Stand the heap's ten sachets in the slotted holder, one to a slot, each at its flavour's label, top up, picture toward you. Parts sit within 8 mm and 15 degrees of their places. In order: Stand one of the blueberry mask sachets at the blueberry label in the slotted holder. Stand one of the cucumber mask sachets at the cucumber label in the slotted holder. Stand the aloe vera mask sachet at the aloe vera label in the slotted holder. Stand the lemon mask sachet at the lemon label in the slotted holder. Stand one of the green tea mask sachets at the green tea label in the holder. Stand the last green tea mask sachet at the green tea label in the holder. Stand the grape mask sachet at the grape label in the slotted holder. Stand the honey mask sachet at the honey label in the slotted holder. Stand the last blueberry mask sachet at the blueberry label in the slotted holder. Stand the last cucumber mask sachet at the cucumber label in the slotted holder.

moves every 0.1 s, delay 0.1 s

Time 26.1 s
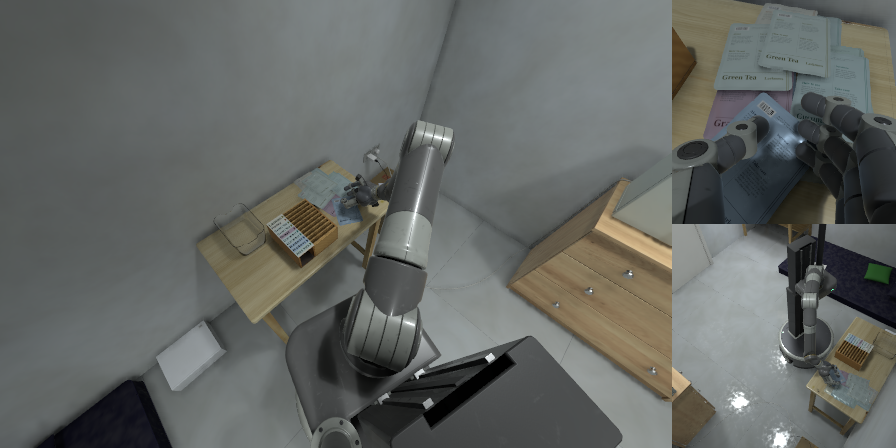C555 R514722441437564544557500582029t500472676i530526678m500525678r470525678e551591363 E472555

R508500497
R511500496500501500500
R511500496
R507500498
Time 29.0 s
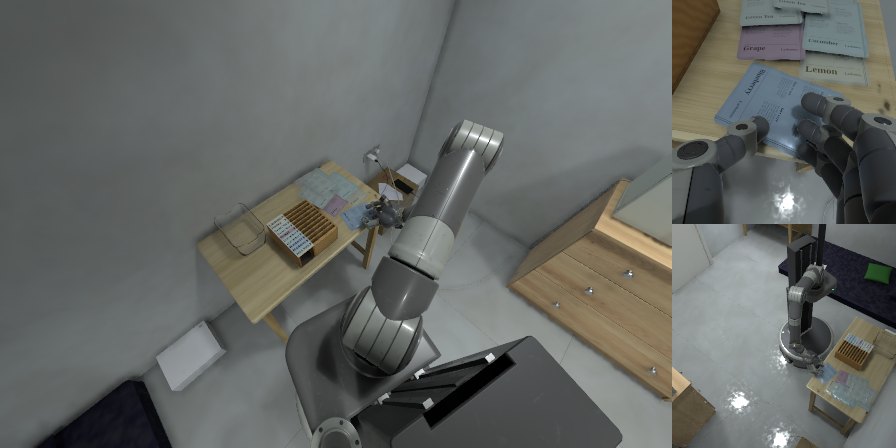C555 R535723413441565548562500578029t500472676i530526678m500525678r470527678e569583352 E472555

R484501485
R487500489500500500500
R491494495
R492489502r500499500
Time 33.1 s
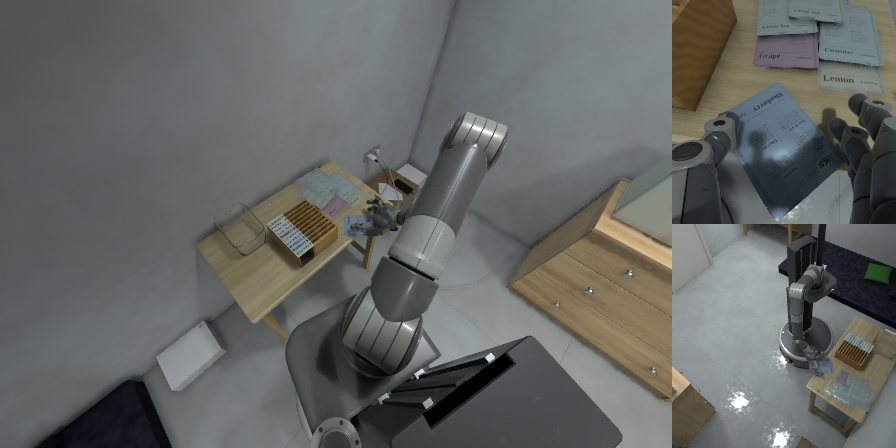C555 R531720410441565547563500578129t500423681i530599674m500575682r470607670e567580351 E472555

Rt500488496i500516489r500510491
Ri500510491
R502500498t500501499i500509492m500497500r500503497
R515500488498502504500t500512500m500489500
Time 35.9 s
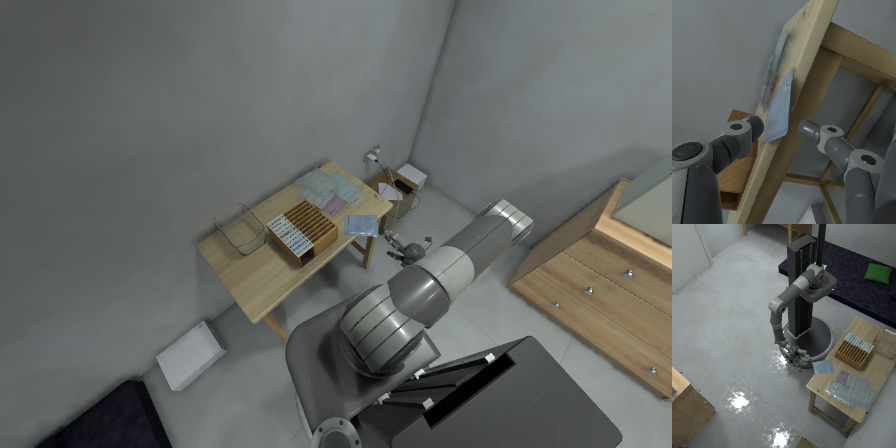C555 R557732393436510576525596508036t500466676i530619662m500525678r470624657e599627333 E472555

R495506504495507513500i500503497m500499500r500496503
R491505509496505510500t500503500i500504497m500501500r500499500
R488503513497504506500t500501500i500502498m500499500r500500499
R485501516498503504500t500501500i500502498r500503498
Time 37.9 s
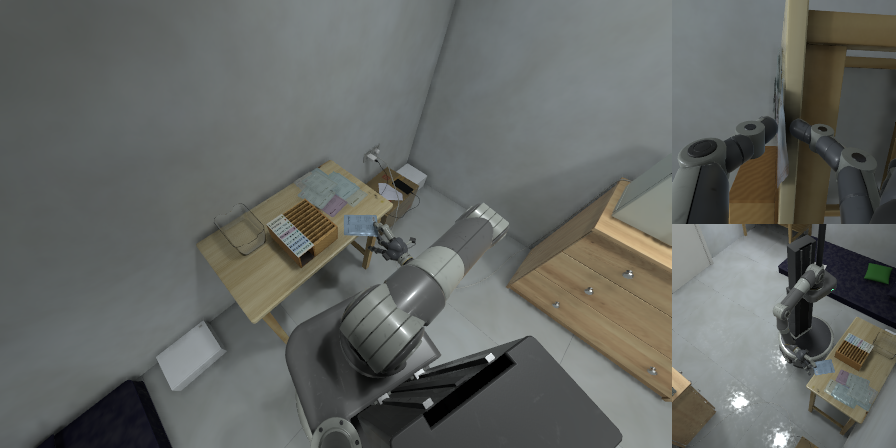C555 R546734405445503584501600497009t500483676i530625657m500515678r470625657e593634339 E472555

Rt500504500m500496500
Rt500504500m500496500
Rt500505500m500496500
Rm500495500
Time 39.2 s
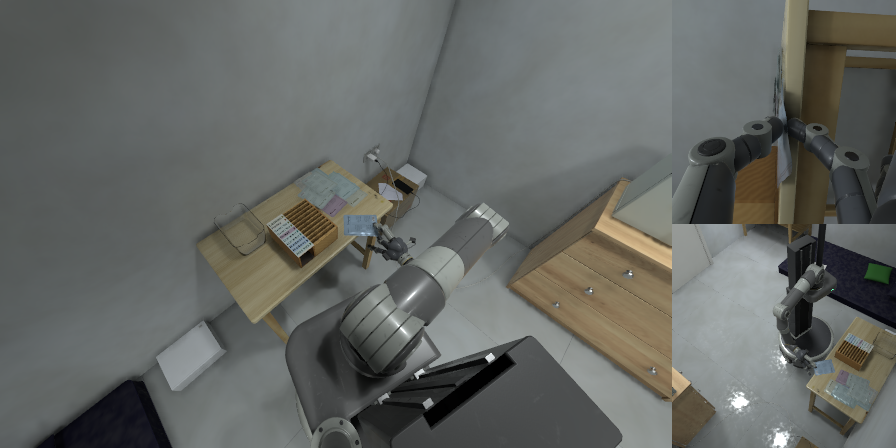C555 R546734405445503584501600497001t500488677i530618663m500512679r470617663e593634339 E472555

R500499500500500499500i500501499
R500495500498500498500t500504498
R500491500496500497500i500500499
R500487500493500495500i500499501m500493498r500501500
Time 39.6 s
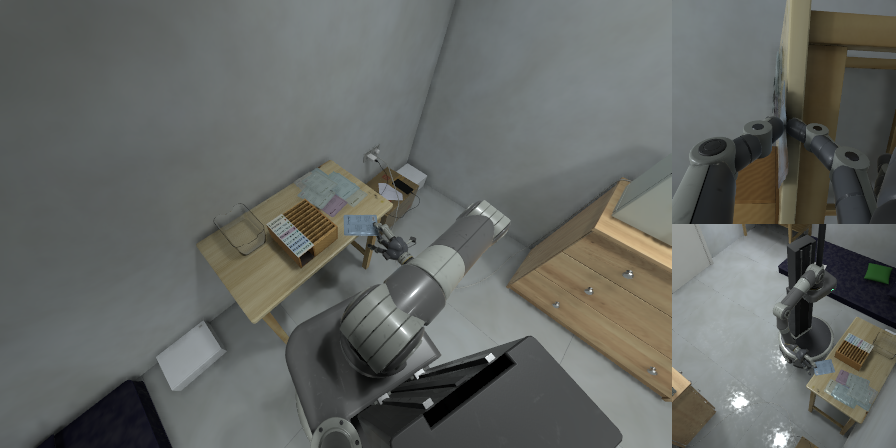C555 R546732405445507583504600494001t500488676i530618663m500512679r470616664e593629341 E472555

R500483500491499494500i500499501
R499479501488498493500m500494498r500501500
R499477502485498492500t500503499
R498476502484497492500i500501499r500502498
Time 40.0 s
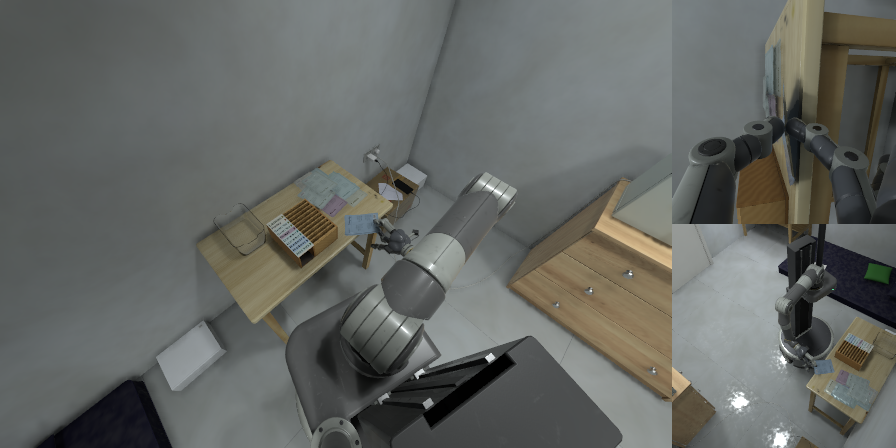C555 R546724405446528579515596477001t500488676i530617664m500512680r470618663e585606347 E472555

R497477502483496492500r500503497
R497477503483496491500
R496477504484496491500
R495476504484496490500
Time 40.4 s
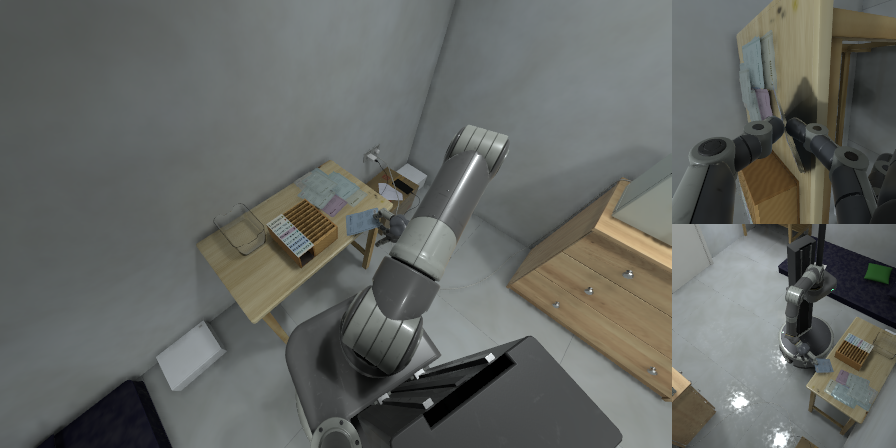C555 R544715406447553566529585455001t500488676i530618663m500512680r470616665e567581352 E472555

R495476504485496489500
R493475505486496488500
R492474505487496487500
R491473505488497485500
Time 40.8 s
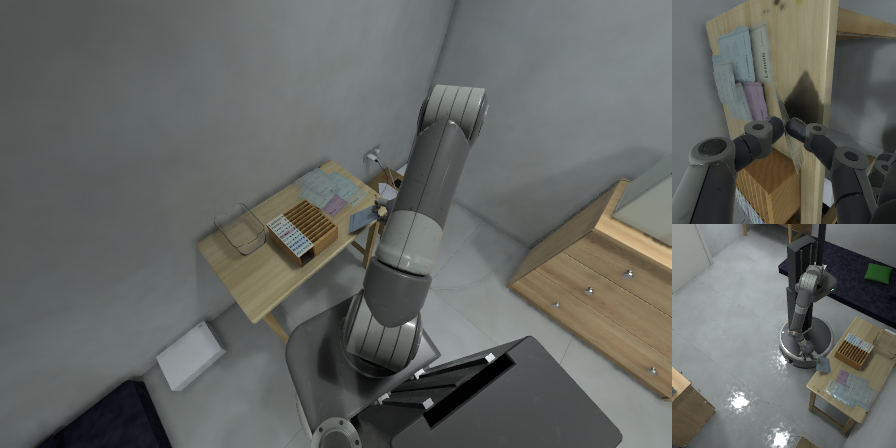C555 R542704407455574550545567441000t500488676i530618663m500512680r470616665e546561348 E472555

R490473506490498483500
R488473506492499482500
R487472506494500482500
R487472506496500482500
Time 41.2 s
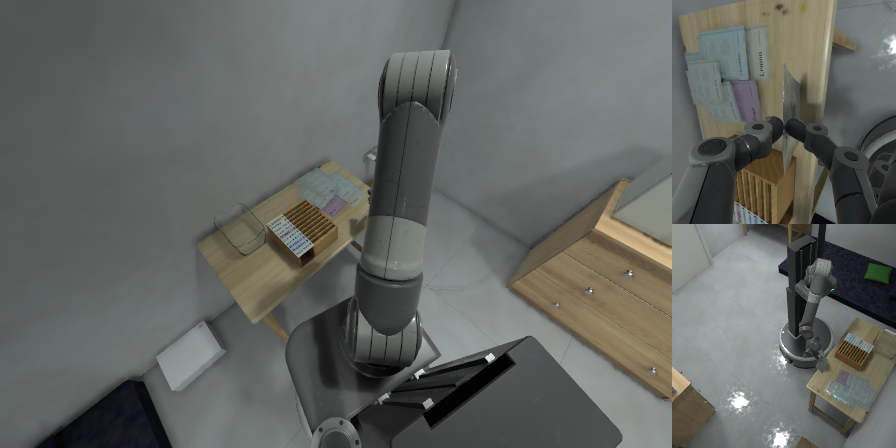C555 R538692409476588540560546435000t500488676i530618662m500512679r470616665e526547339 E472555

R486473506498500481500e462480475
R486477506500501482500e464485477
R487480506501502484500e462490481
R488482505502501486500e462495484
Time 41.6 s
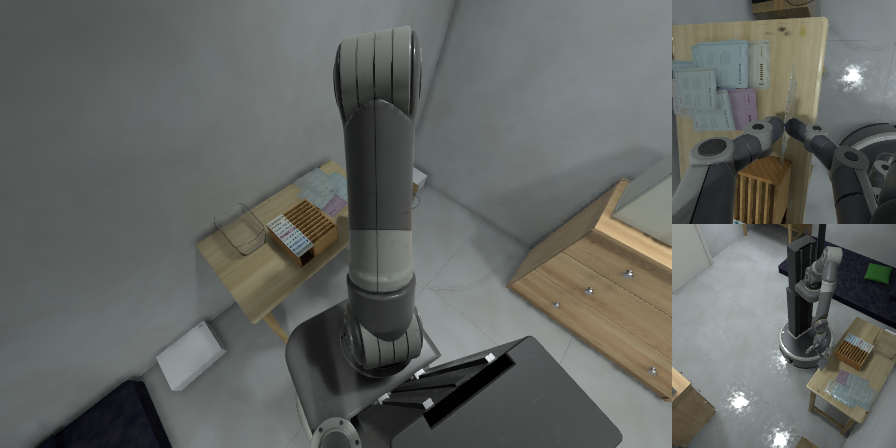C555 R532682411499592539569529434000t500488676i530618662m500512679r470616665e510539329 E472555

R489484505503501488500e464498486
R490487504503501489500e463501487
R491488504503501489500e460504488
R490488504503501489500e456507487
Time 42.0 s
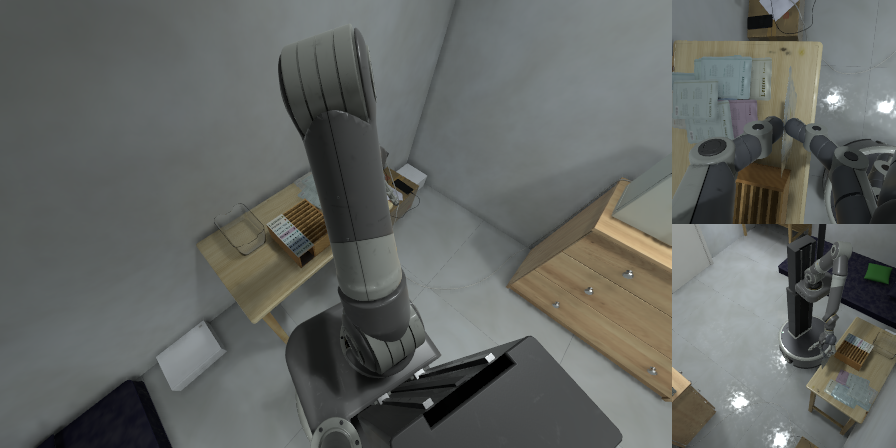C555 R528675413515589544572520434000t500488676i530618663m500511679r470616665e495539322 E472555

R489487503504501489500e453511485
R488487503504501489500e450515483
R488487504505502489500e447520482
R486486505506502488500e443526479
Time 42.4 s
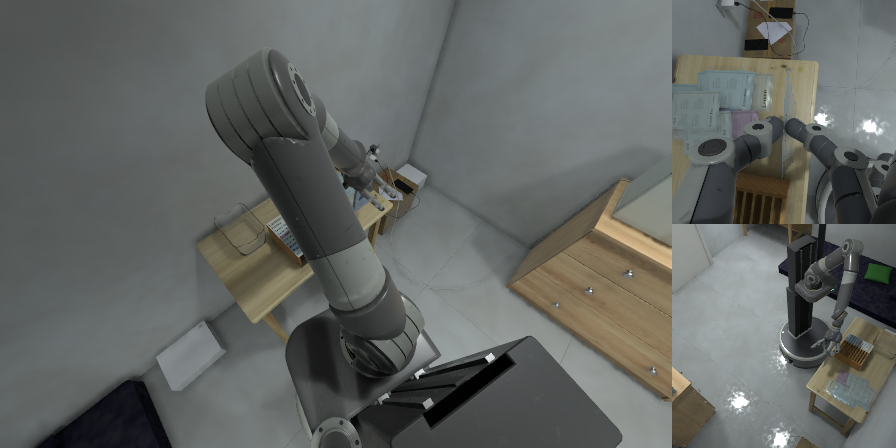C555 R524669415529582549574513434000t500488676i530618663m500511679r470616665e475544315 E472555

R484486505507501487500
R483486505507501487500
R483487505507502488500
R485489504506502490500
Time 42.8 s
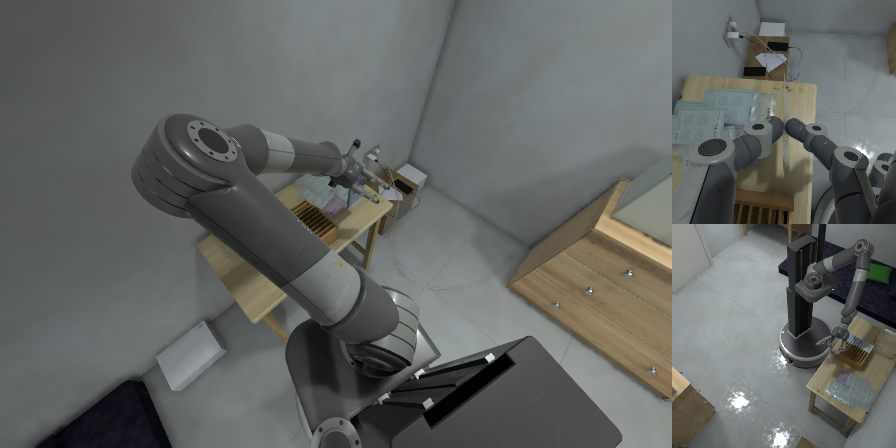C555 R517662417544571556574507433000t500488676i530618663m500511679r470616665e450560303 E472555

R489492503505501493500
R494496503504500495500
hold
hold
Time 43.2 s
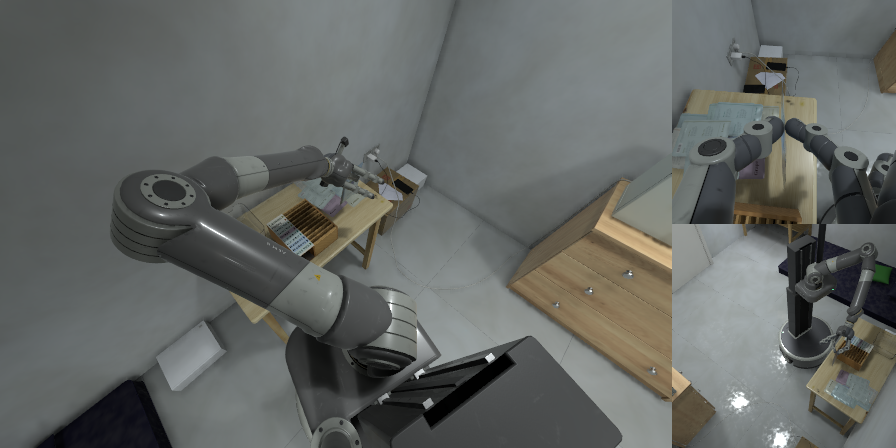C555 R514660418549564559574505433000t500488676i530618663m500511679r470616665e442570298 E472555

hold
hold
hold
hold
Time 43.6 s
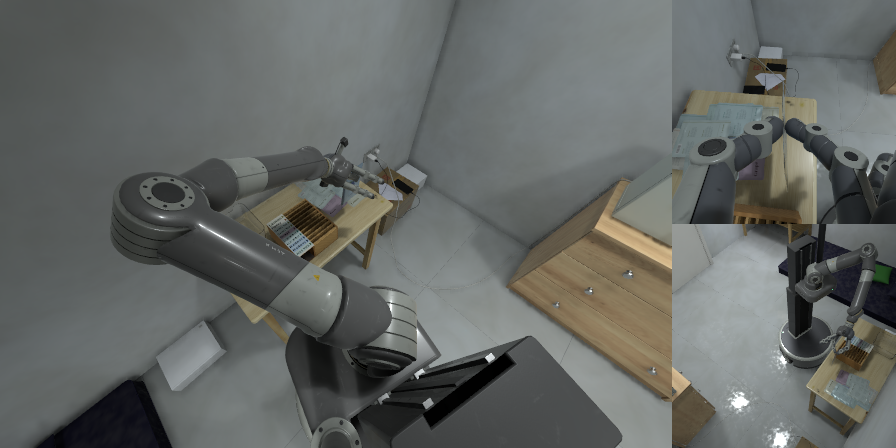C555 R514660418549564559574505433000t500488676i530618663m500511679r470616665e441570298 E472555

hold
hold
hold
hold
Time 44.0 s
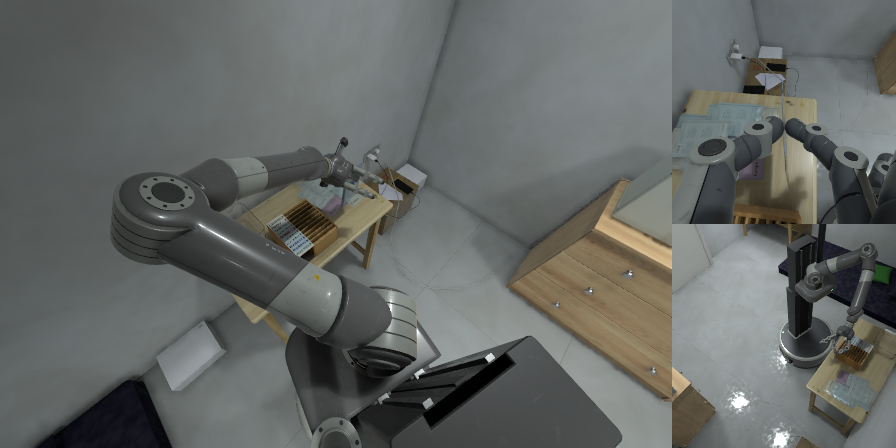C555 R514660418549564559574505433000t500488676i530618663m500511679r470616665e441570298 E472555

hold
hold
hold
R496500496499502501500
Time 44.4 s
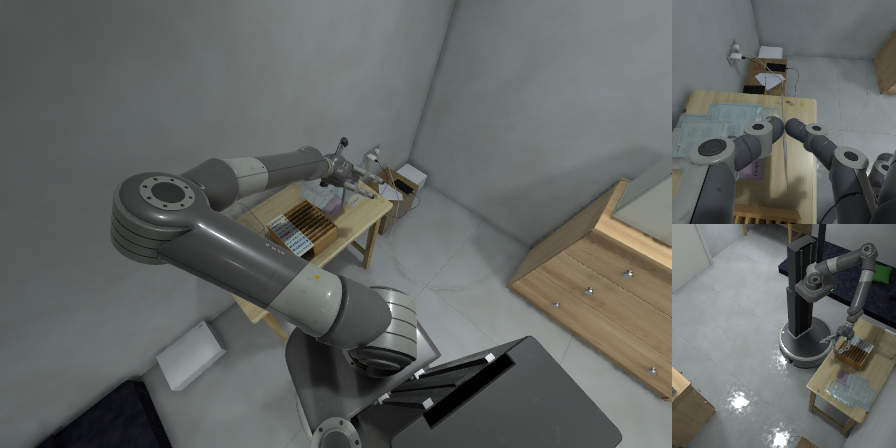C555 R514660418549564559574505433000t500488676i530618663m500511679r470616665e441570298 E472555

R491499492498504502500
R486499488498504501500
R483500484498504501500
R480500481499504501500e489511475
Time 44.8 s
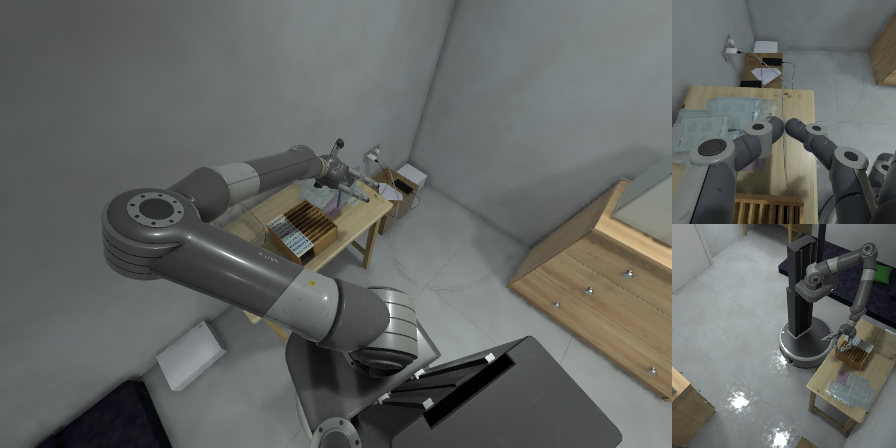C555 R508660412551567555570505429000t500488676i530618663m500511679r470615665e437575291 E472555

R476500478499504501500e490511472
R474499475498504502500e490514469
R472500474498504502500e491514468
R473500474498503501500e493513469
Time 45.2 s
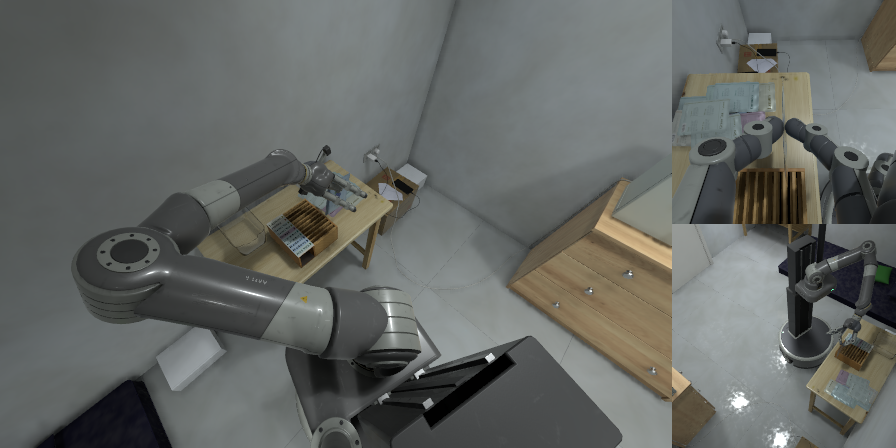C555 R497660402552569550566506425000t500488676i530618663m500511679r470615665e433580277 E472555

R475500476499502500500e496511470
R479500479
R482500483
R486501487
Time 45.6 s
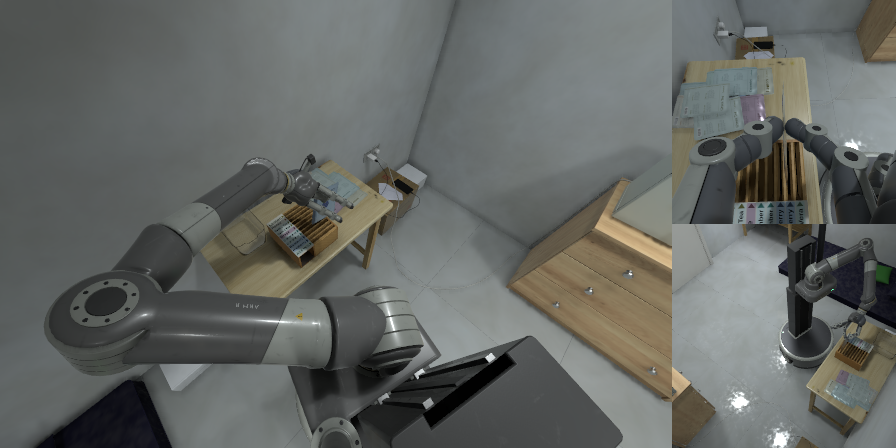C555 R487660392553569549564505424000t500488676i530618663m500511679r470615665e432584265 E472555

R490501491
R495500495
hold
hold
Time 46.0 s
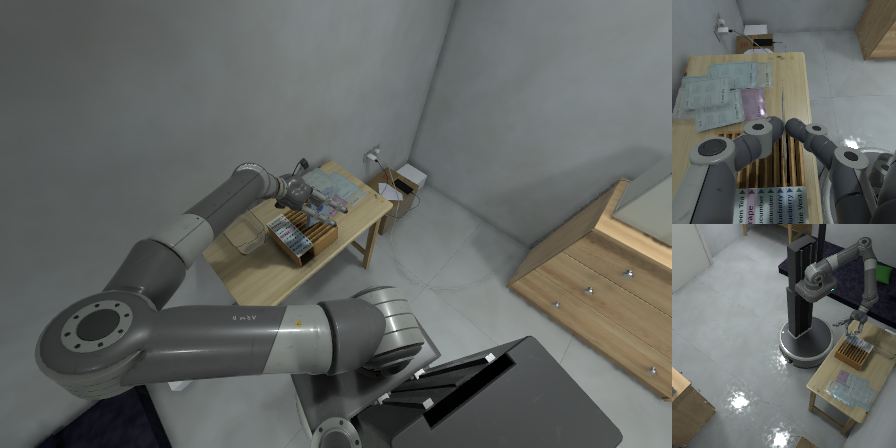C555 R484660389553569549564505424000t500488676i530618663m500511679r470615665e432585261 E472555

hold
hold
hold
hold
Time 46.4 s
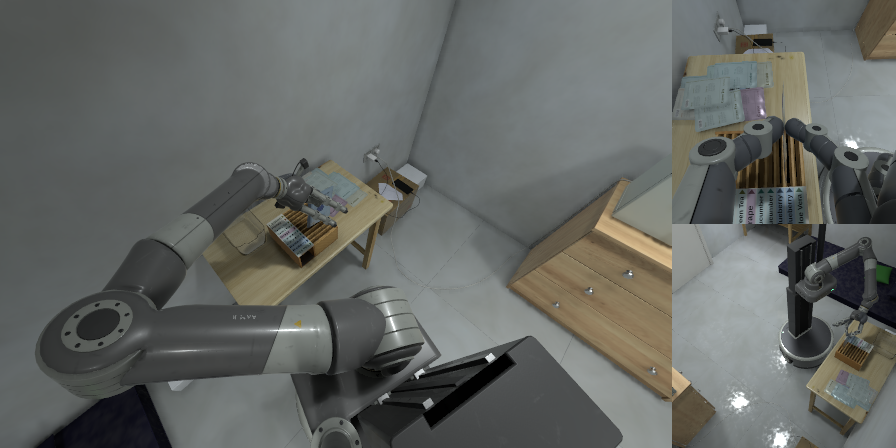C555 R484660389553569549564505424000t500488676i530618663m500511679r470615665e432585262 E472555

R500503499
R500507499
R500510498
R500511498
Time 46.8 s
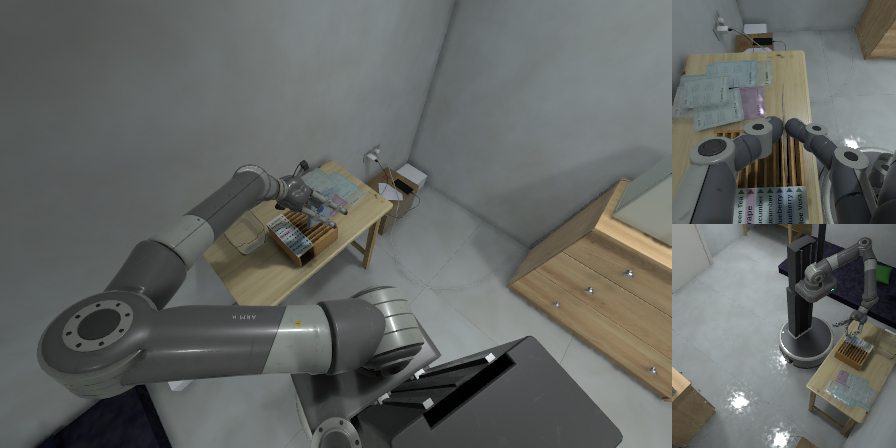C555 R484663389553569549564505424000t500488676i530618663m500511679r470615665e431587262 E472555

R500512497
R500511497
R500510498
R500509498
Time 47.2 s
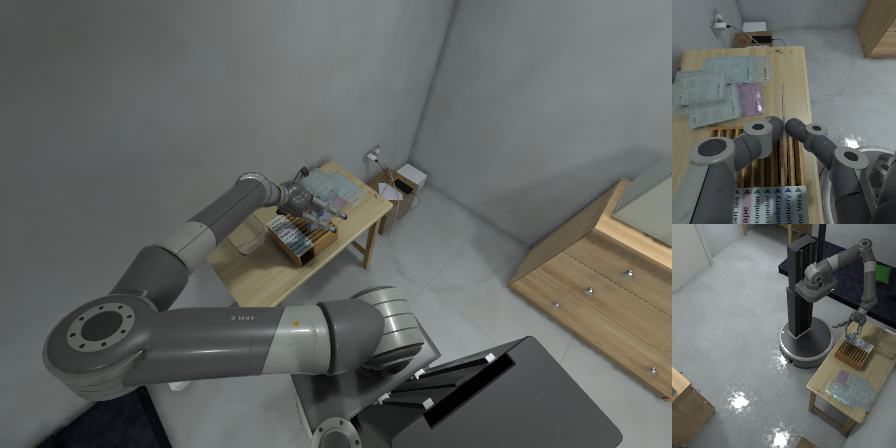C555 R484668388553569549564505424000t500488676i530618663m500511679r470615665e431589261 E472555

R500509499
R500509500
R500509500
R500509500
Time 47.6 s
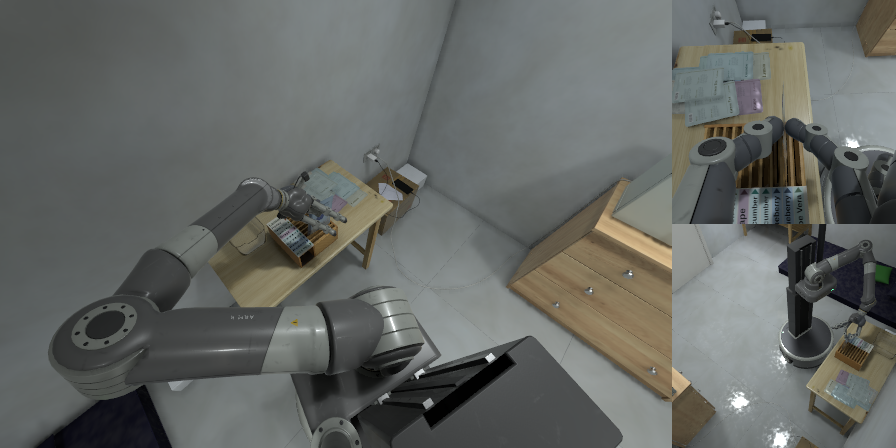C555 R484672387553569549564505424000t500488676i530618663m500511679r470615665e430591262 E472555

R502507502
R504506504
R505505504
R505504504
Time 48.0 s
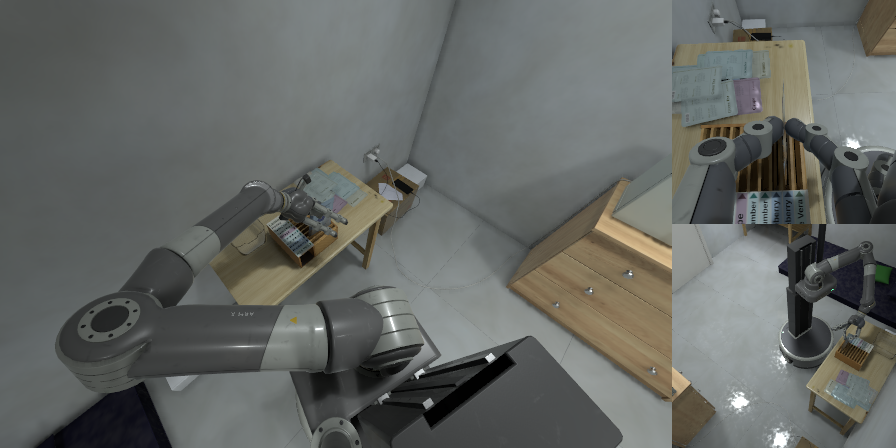C555 R486675389553569549564505423000t500488676i530618663m500511679r470615665e429592264 E472555

R503504503
R501506501
R499508499
R498509497
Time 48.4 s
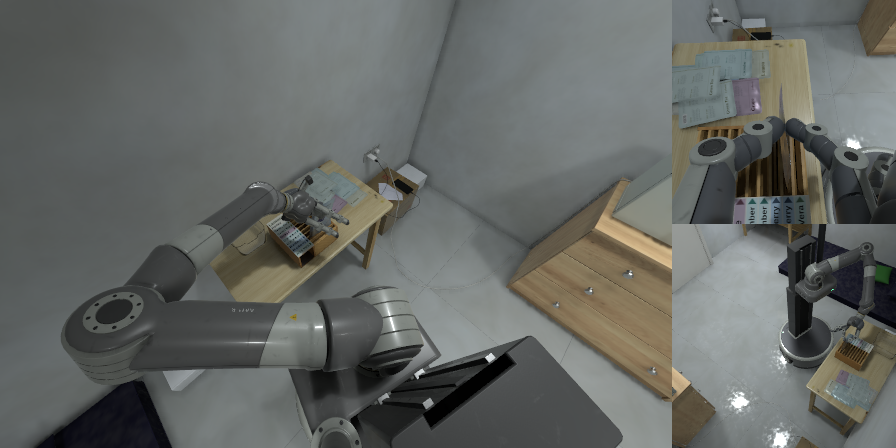C555 R486677389553569549564505424000t500488676i530618663m500511679r470615665e429594266 E472555

R495510493
R493511490
R492512490
R493515492
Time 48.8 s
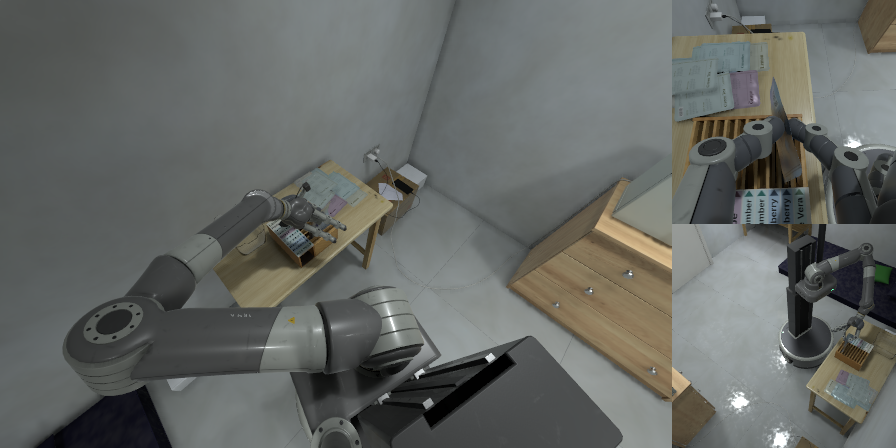C555 R483682386553569549564505424000t500488676i530618663m500511679r470615665e428597262 E472555

R495518495
R497520497
R498521498e498507504
R498519498e498507503
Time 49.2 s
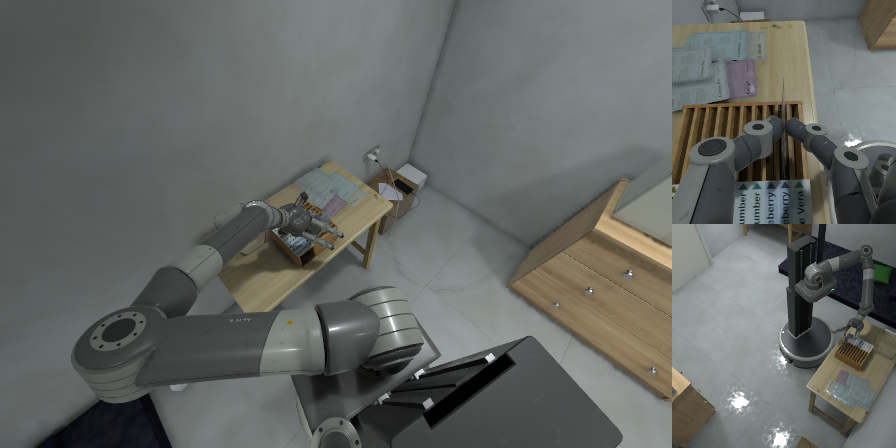C555 R482691384553569549564505423000t500488676i530618663m500511679r470615665e427602262 E472555

R499512499
hold
hold
hold
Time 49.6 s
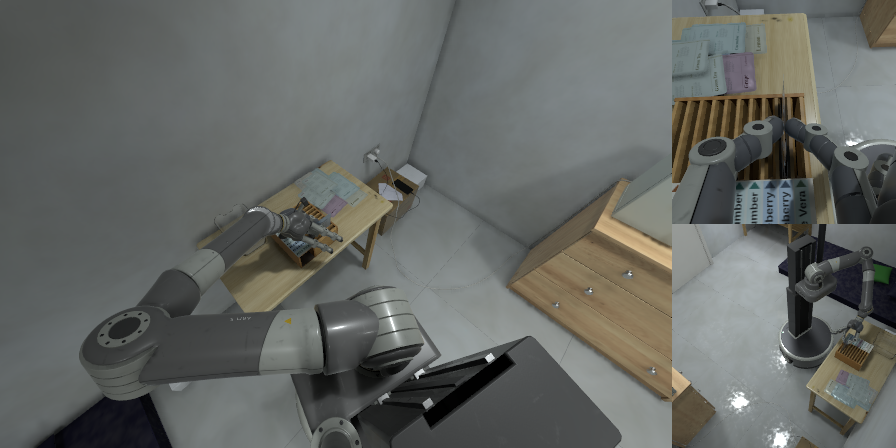C555 R481694384553569549564505424000t500488676i530618663m500511679r470615665e427605262 E472555

Rt500502499m500496498r500503497
Rt500498499i500503498m500500498r500507494
Rt500494500i500506495m500505499r500508493
Rt500492500i500506495m500507500
Rt500493500m500507500r500507494
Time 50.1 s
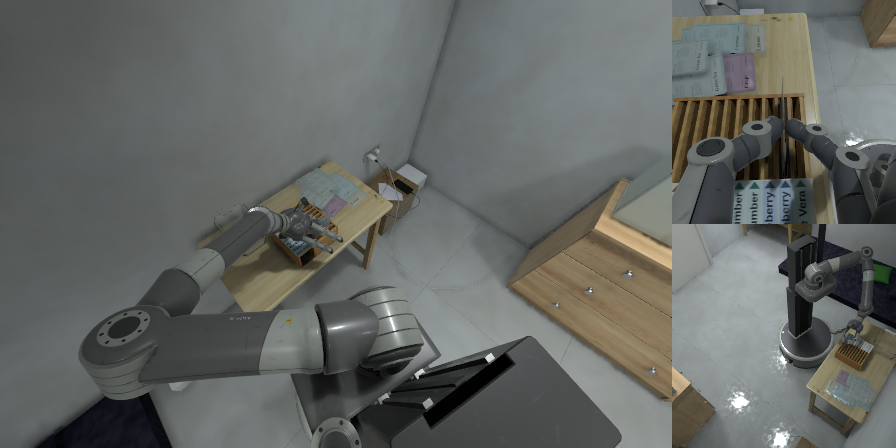C555 R482694384553569549564505424004t500485676i530622659m500513678r470617663e427604262 E472555

Rt500496500m500503500r500507494
hold
hold
R500492500
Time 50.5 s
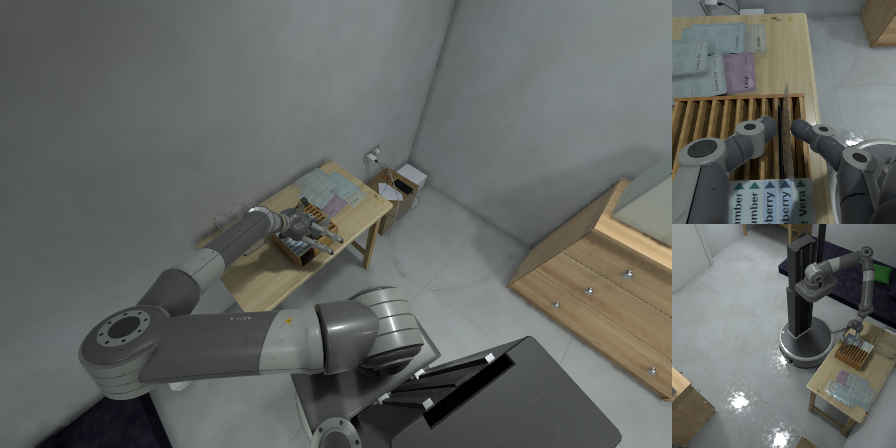C555 R482694384553569549564505424014t500480676i530625657m500517678r470623658e427604262 E472555

R500477500
R500466499
R500463500
R501472500
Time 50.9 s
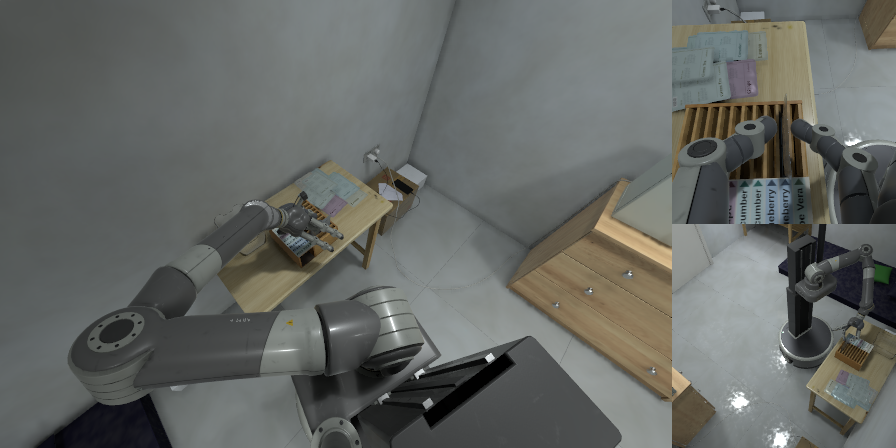C555 R481684384552570549565505424014t500480676i530625657m500517678r470624657e429597259 E472555

R501488501
R500498501
hold
hold
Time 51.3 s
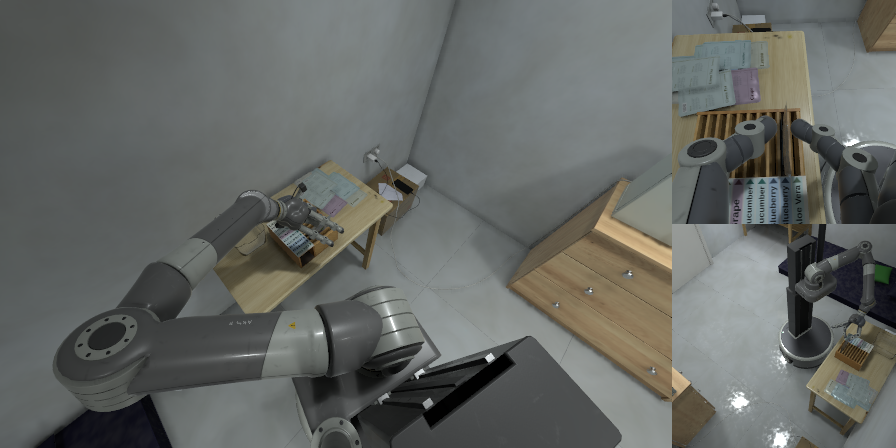C555 R482678384553570549564505424014t500480676i530625657m500517678r470624657e429596259 E472555

hold
Rt500496501i500498501m500504501r500499501
Rt500479506i500491507m500521505r500491507
Rt500457507i500479514m500539506r500480514
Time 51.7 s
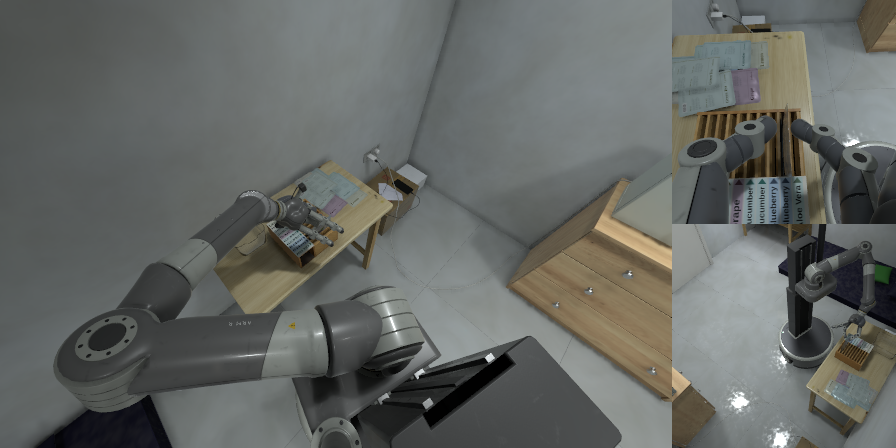C555 R482678384553569549564505424017t500479676i530623658m500519678r470624658e429596259 E472555

Rt500438501i500472517m500561501r500471518
Rt500444495i500474514m500555495r500475514
Rr500483508
Rt500481494m500517495
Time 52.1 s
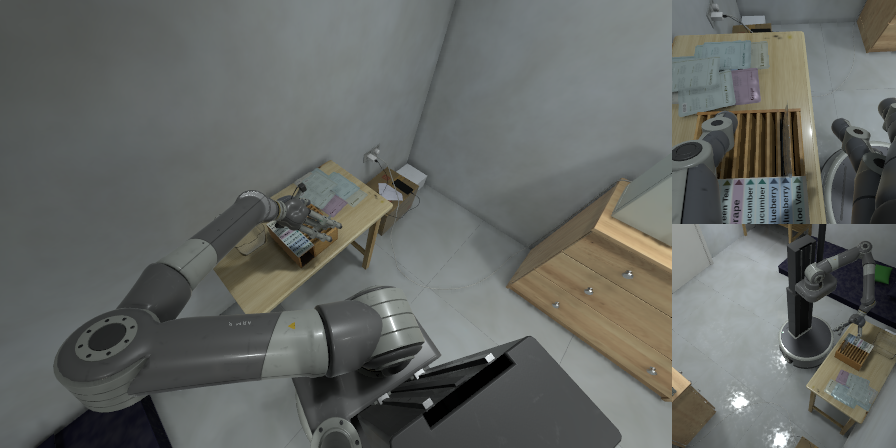C555 R482678384553569549564505424136t500421680i530595676m500580681r470596676e429596259 E472555

Rt500491496
Rt500495498
R502500507497497502500t500505499i500490501m500491500r500491500
R505500521493493506500t500511499i500486500m500488500r500487500
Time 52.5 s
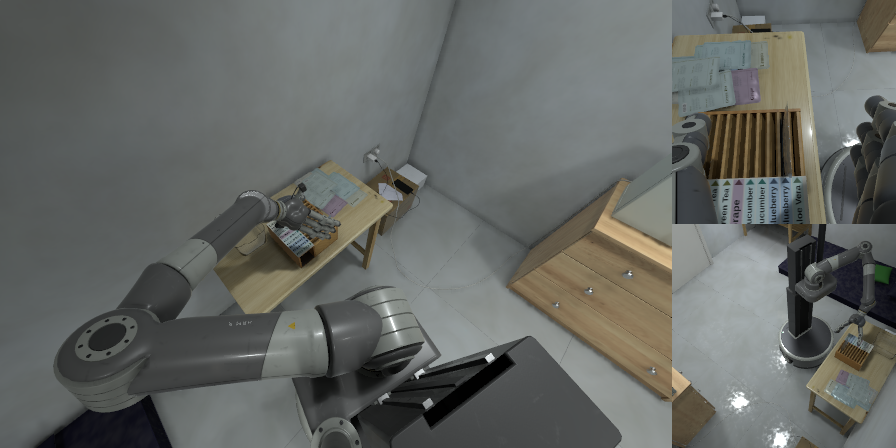C555 R482678384552570549565505424152t500409676i530590677m500590678r470590678e430593261 E472555

R509499532491490509500t500512500i500487500m500488500r500488500
R510499534491488510500t500510500i500489500m500489500r500489500
R508498532492488510500t500507500i500488500m500489500r500488500
R507498532493488510500t500507500i500488500m500489500r500488500
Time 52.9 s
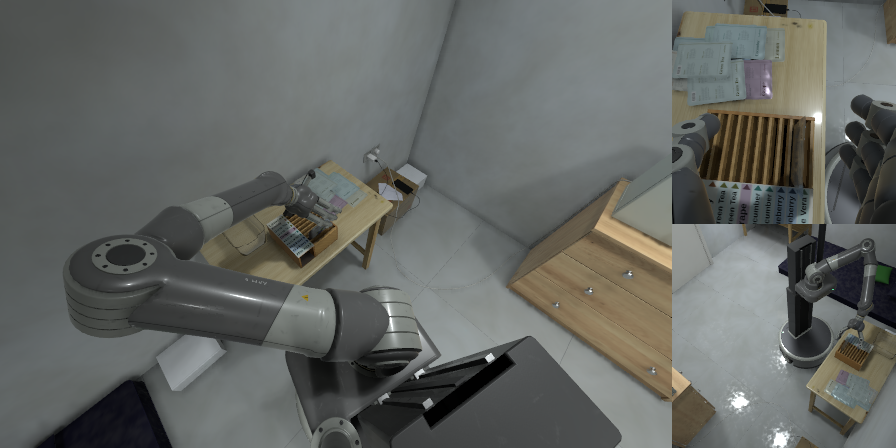C555 R484679397536582545575503434130t500422676i530574678m500575678r470574678e441568287 E472555

R508499531494487509500t500506500i500488500m500489500r500488500
R508499530495487508500t500507500i500488500m500489500r500488500e549466548
R507500527497487507500t500508500i500488500m500489500r500488500e546476541
R506502524498487506500t500509499i500488500m500489500r500488500e546479538
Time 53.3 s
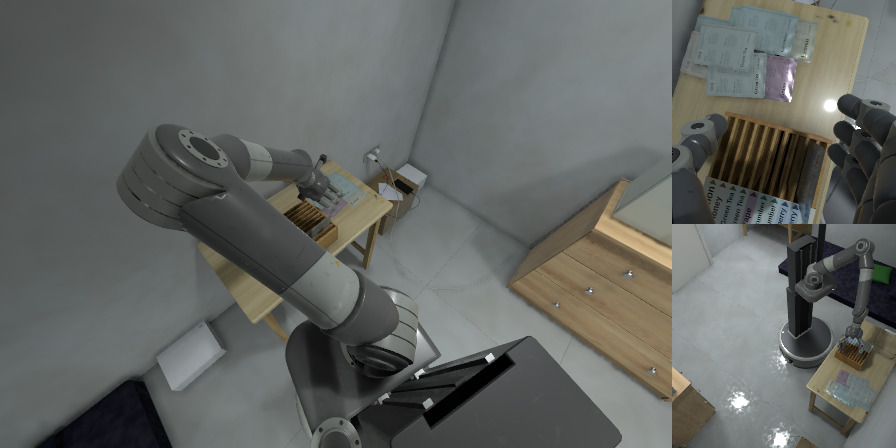C555 R487679411518589543586508449109t500429677i530559678m500561678r470560678e460553309 E472555

R506503522498488506500t500510499i500488500m500489500r500488500
R505503522499488505500t500510500i500488500m500488500r500488500
R505504520500487504500t500510500i500488500m500488500r500488500
R504505519500487504500t500511500i500488500m500488500r500488500
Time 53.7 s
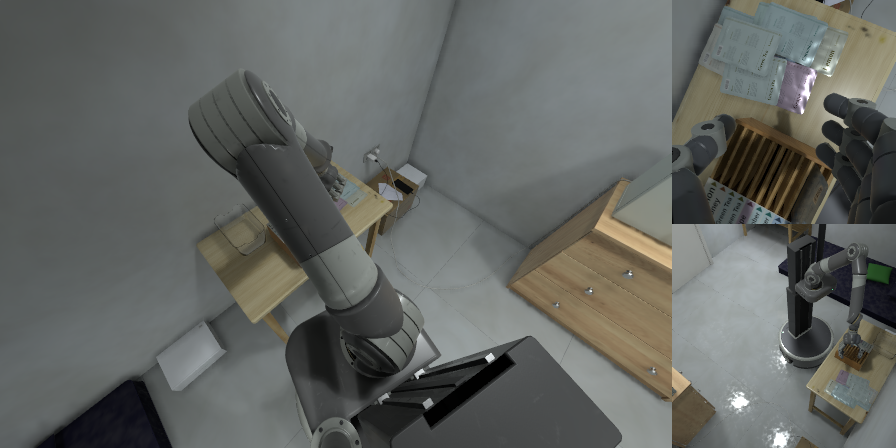C555 R489680421504590543593513466086t500439676i530545678m500548678r470546678e479547324 E472555

R505505519501488504500t500511500i500488500m500488500r500488500
R505506519501488503500t500511500i500488500m500488500r500488500
R504506518502487503500t500512500i500489500m500487500r500489500
R503507516502487503500t500512500i500495500m500494500r500495500
